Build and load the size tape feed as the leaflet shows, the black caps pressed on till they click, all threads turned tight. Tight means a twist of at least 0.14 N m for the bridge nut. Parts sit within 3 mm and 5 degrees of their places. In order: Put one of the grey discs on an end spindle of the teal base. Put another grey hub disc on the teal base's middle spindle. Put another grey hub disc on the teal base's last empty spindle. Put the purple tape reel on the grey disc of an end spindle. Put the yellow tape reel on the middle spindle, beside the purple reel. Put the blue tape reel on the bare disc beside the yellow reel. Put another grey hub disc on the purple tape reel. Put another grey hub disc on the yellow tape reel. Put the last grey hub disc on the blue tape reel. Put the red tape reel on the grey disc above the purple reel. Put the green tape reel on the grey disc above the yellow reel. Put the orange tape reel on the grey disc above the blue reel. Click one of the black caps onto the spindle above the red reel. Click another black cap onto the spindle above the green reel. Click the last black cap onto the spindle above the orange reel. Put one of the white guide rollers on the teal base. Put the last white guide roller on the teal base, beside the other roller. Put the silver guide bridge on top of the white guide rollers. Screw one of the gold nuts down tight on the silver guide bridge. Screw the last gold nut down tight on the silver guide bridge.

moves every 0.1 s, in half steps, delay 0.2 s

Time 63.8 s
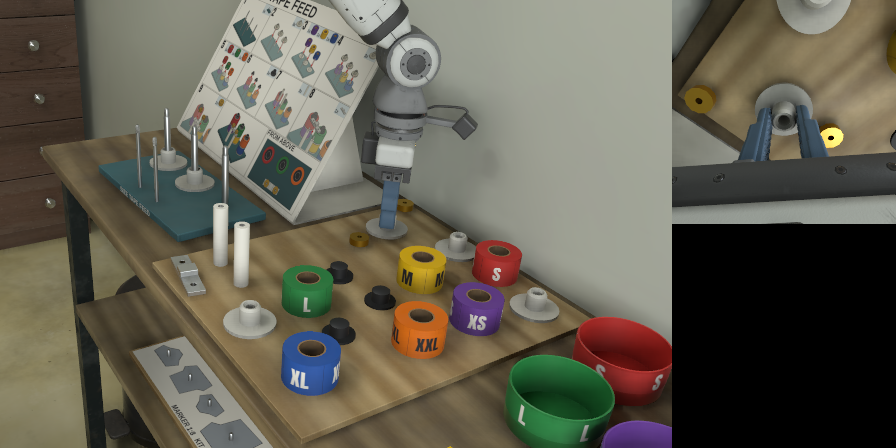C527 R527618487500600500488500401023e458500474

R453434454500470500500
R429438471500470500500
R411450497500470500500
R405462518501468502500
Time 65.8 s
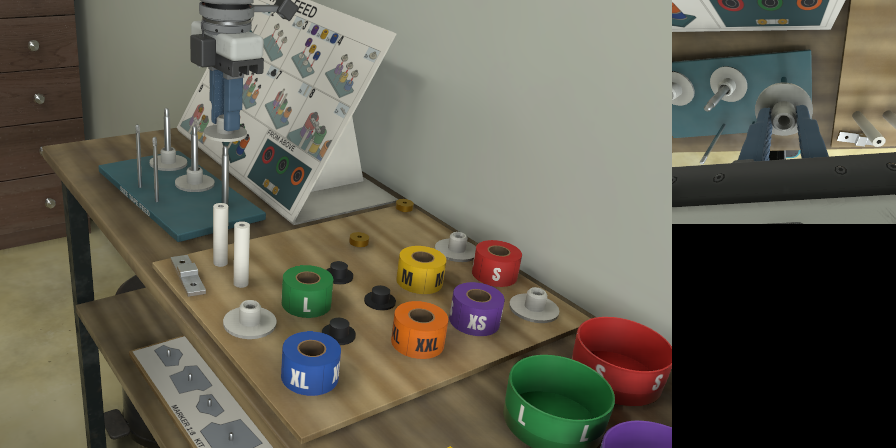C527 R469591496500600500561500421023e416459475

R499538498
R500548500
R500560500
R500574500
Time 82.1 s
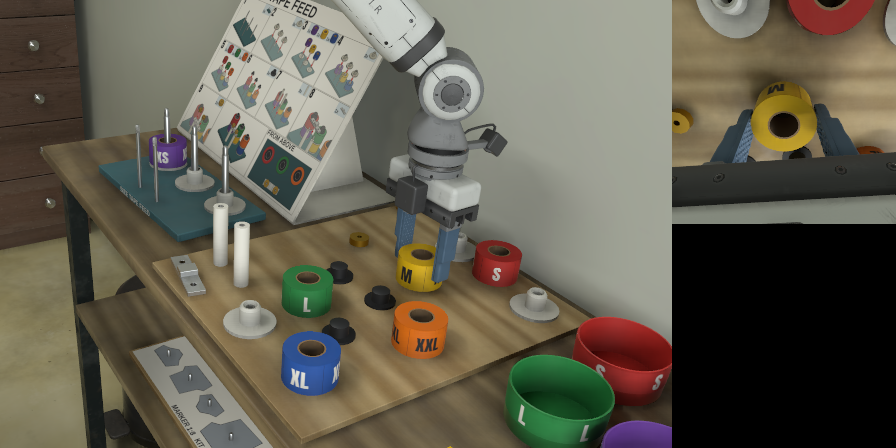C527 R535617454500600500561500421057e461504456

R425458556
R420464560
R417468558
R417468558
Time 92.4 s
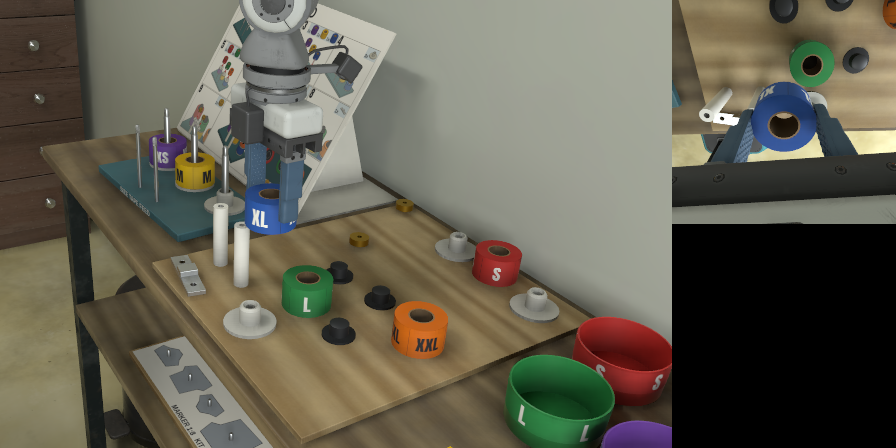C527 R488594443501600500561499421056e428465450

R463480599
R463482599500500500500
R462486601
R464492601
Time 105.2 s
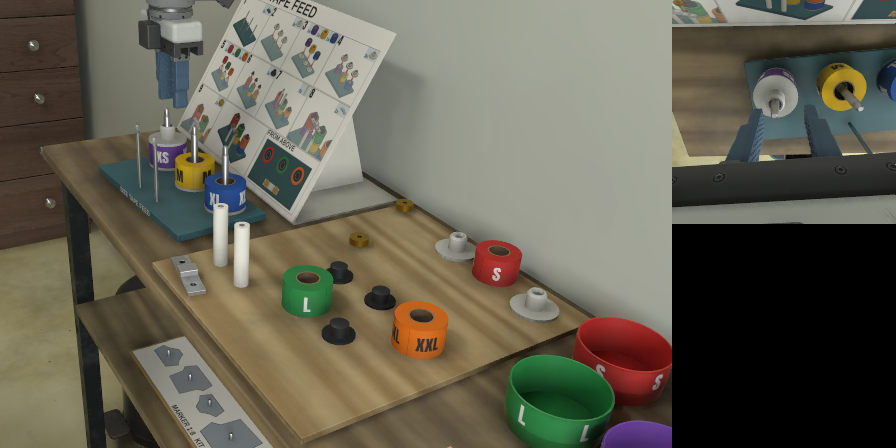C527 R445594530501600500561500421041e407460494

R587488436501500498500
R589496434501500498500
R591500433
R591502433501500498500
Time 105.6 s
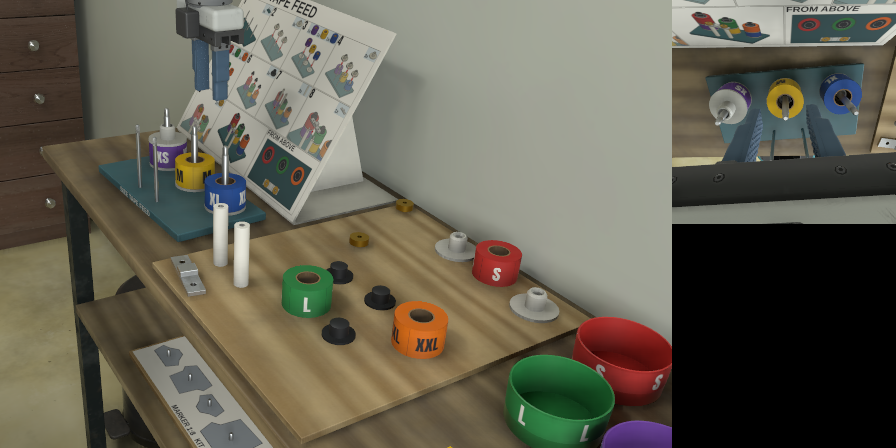C527 R461587518502600502561500421042e410458484

R591502433
R591500433501500496500
R591500433
R589500434501500498500
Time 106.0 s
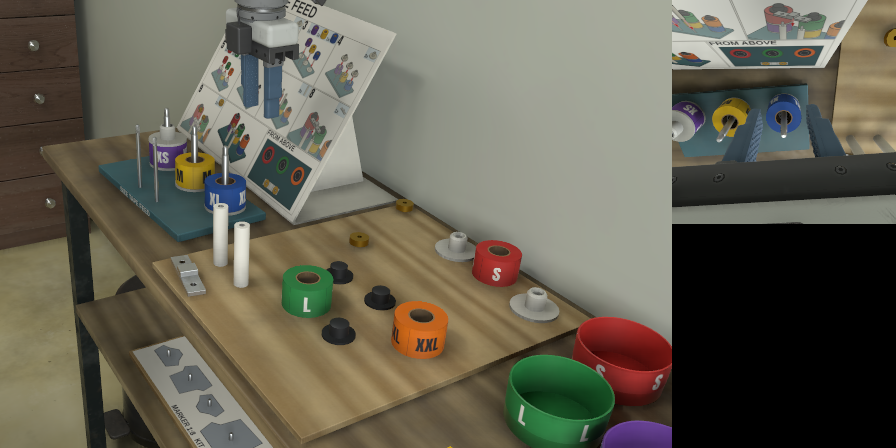C527 R483587501503600503561500421042e420461477

R591500433501500498500
R591500435501500498500
R595500440501500496500
R600502451
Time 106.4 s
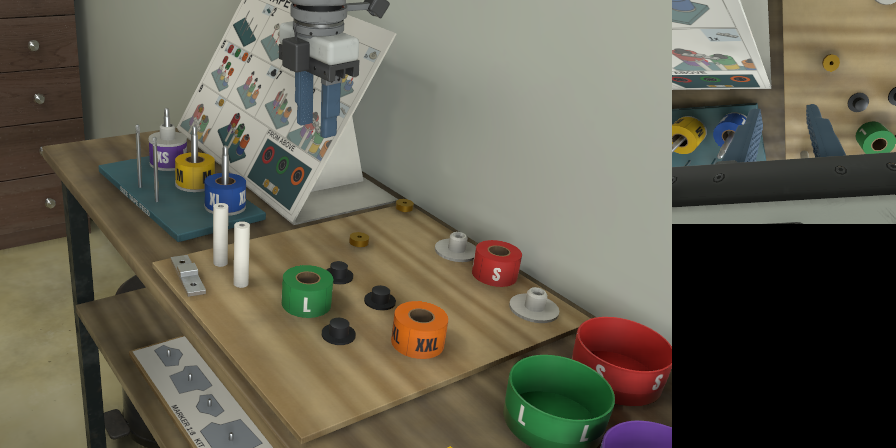C527 R500587488505600504561500421042e430467470

R604504463501500498500
R605516481501500498500
R603530494501502496500
R590554502
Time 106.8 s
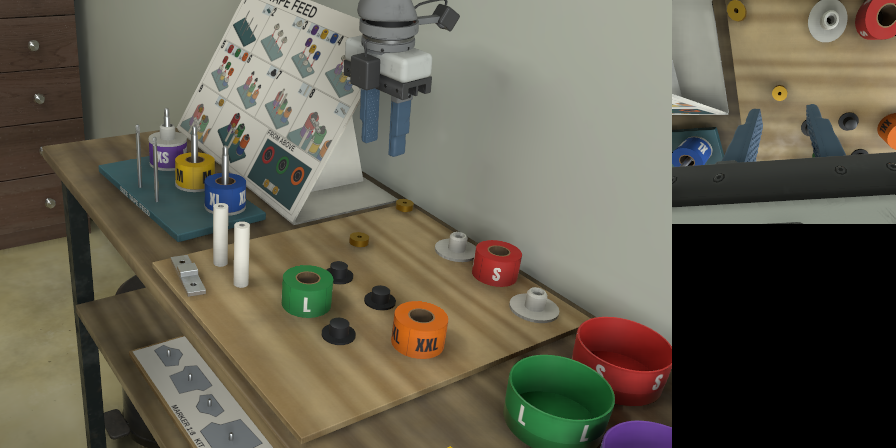C527 R524588476507600505561500421042e442477465

R578574504501500498500
R566582503503500497500
R552578505
R535556504501500496500
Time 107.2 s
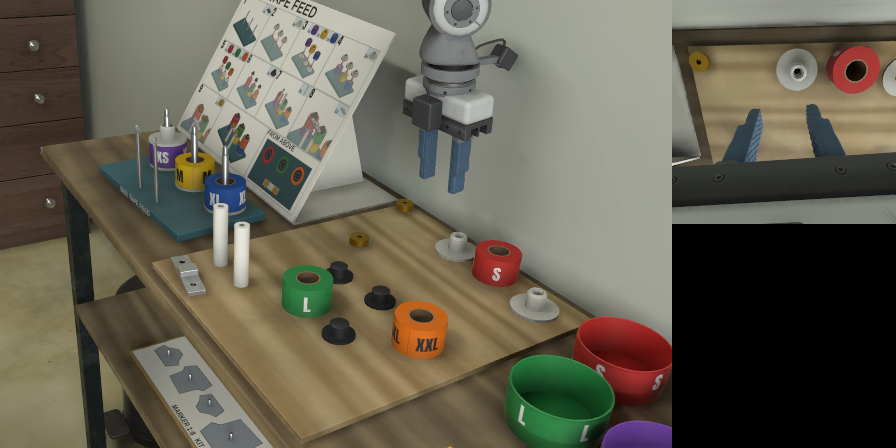C527 R544601476508600506561500421042e456495465

R521534502
R511514501
hold
hold
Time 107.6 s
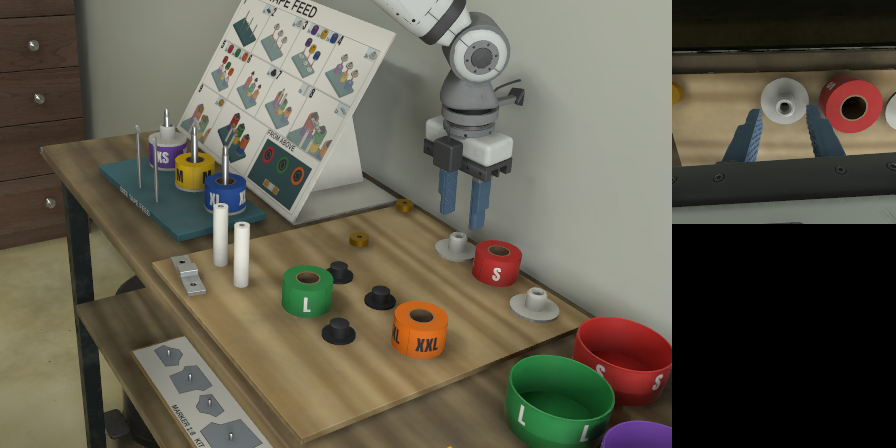C527 R551611476509599507561500421042e463509465

R498500501
R498502501
R498514501
R498526499
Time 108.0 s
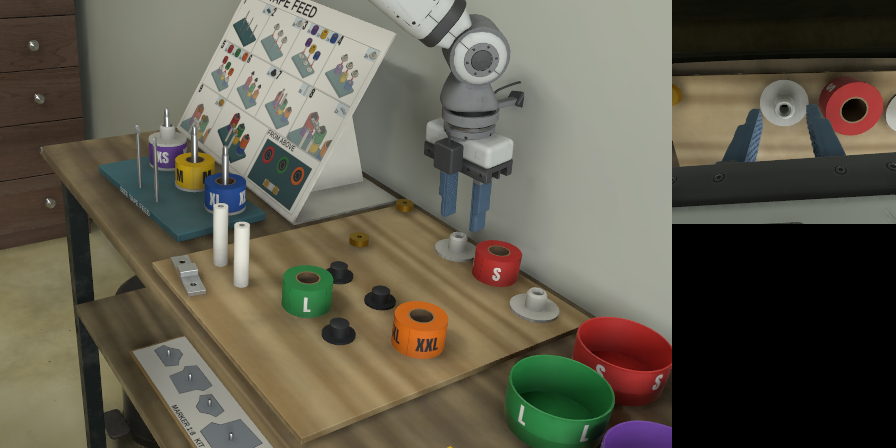C527 R551612476510599507561499421042e463510465

R499534498
R500534500500500500475
R500524500
hold
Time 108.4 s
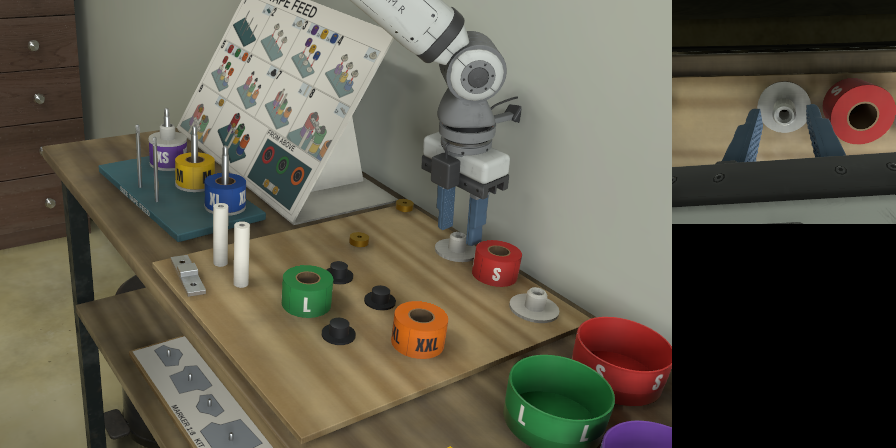C527 R550617476510599507561499421042e464513465

R500500500
hold
R500500500
hold
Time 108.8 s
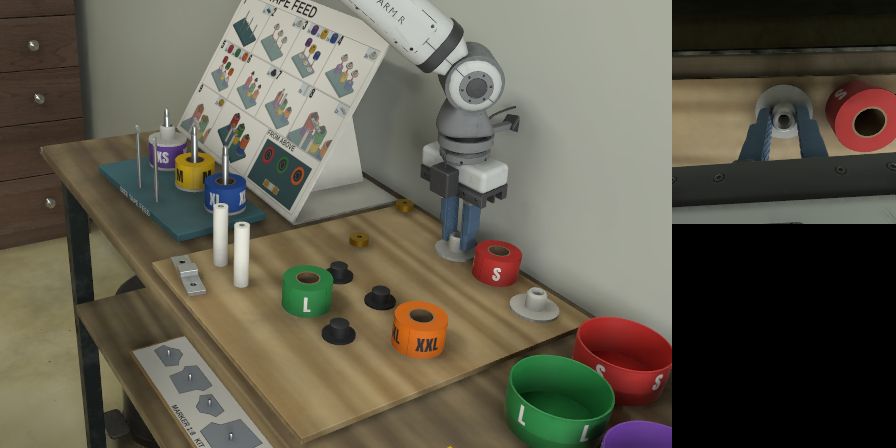C527 R551620476510599507561499421023e465515465

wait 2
R498484499
R491466498
R466444500
R437432500
R420426499
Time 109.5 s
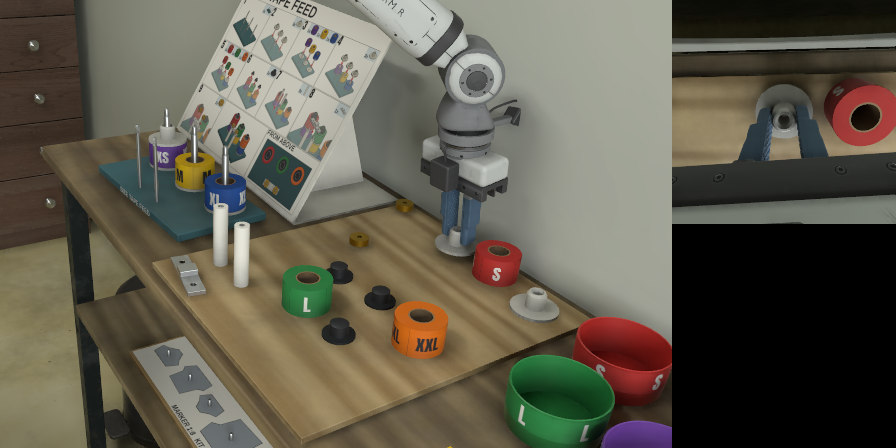C527 R550616476510599507561499421023e464512465

R414430499
R411434502501500502500
R407436505
R404444514
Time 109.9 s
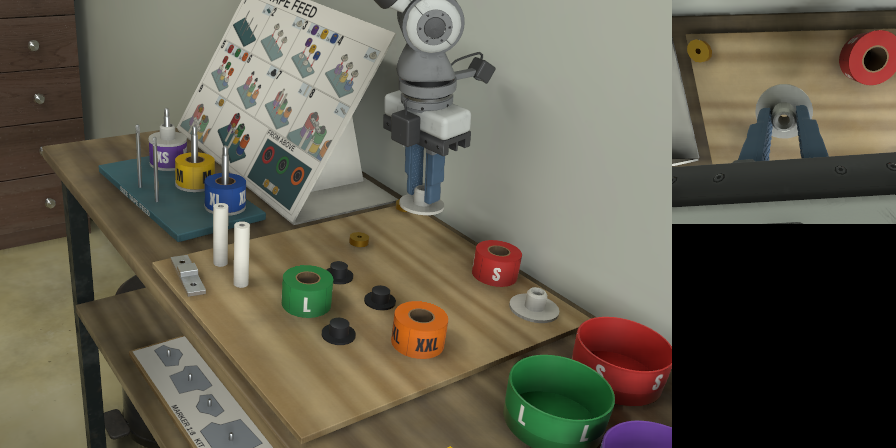C527 R534602476511599507561499421023e453490465

R403456525
R403472538
R401482546
R403492552
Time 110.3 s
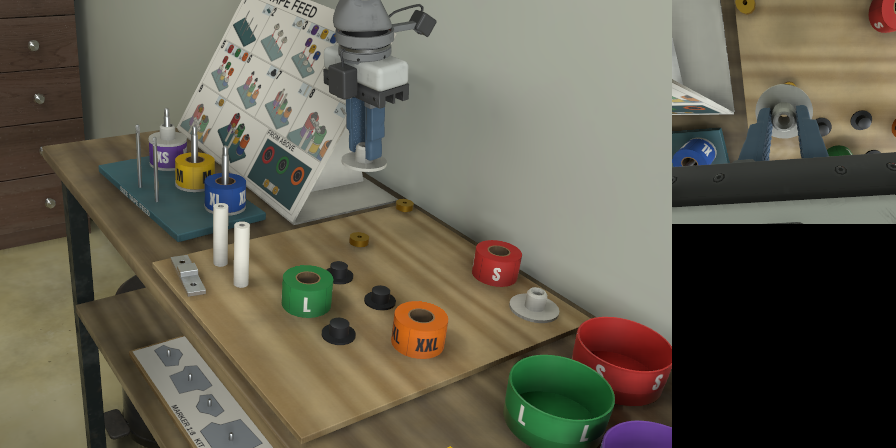C527 R514590479510599507561499421023e437472466

R406498555
R407500557
R407498557
R405500558
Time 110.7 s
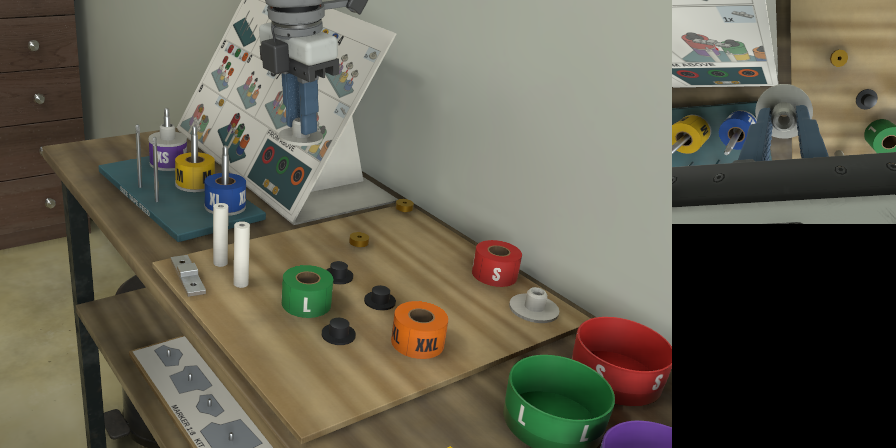C527 R495588489510599507561499421023e424463471

R407504557
R414508553
R423510548
R434512539
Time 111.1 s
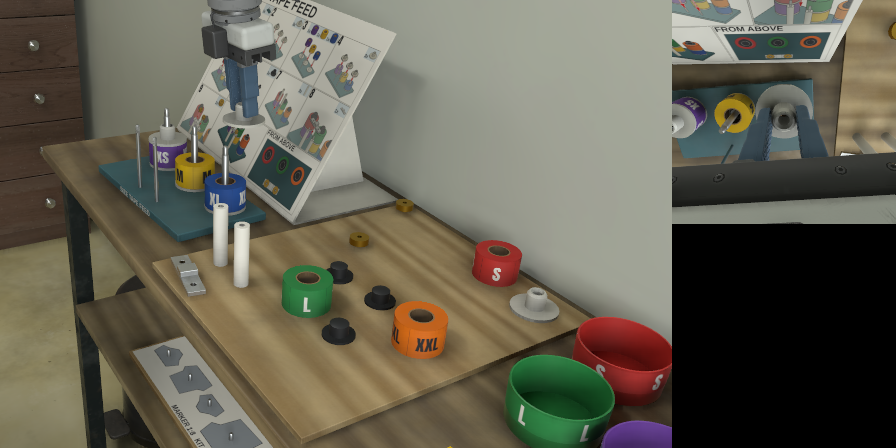C527 R472588504510599507561499421023e413458476

R449510530
R467508521
R481506512
hold
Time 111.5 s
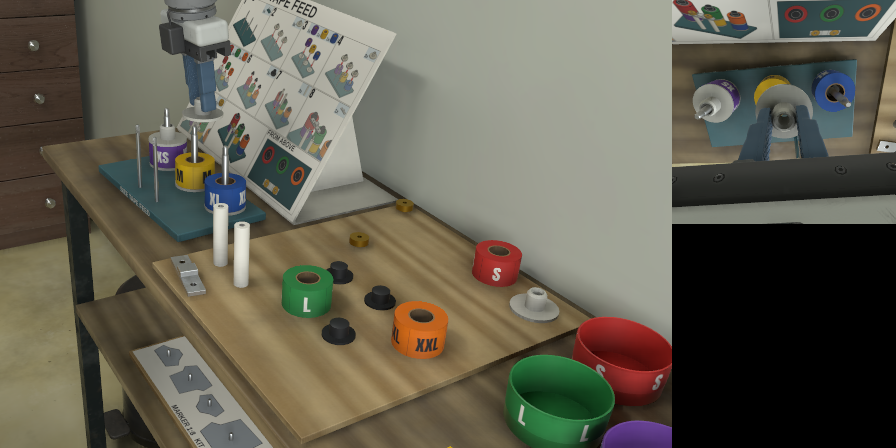C527 R458590513510599507561500421023e407456480

R498500501
hold
hold
R502512499
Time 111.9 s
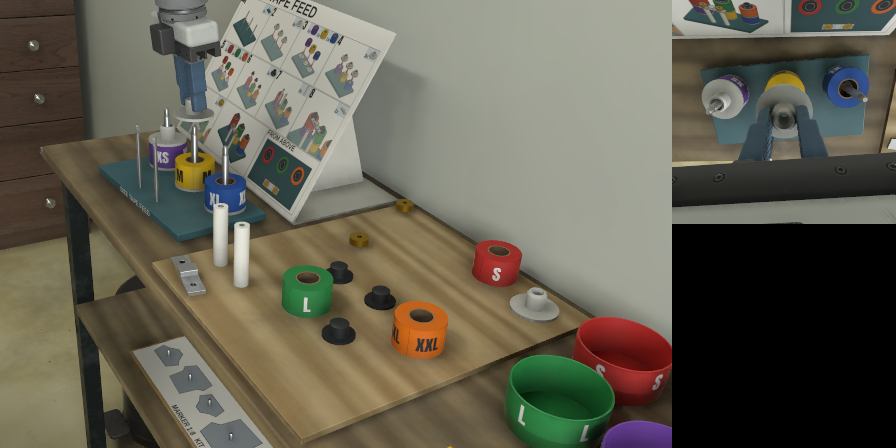C527 R455591514509599507561500421023e407456481

R502526499
R502534499
R500538500
R500546500
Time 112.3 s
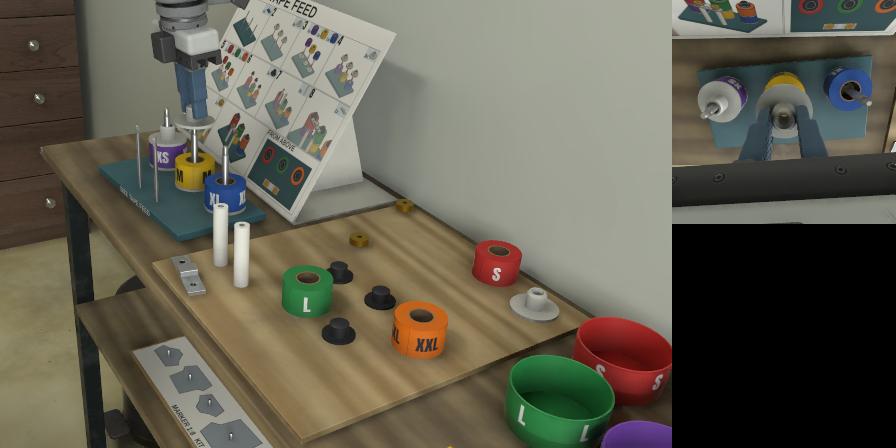C527 R455595514509599507561500421023e409457483

R500554500
R500548500
R500534500
R499516498
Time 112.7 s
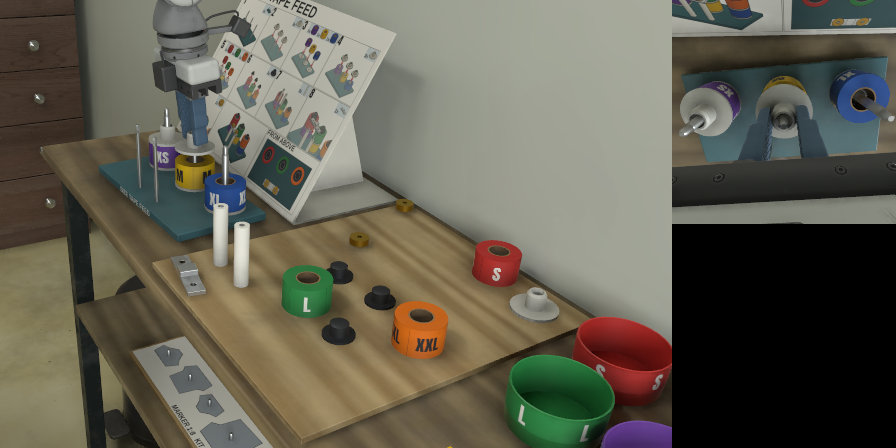C527 R456606514509599507561500421023e416463488

R500504500
hold
hold
R500500500500500500515
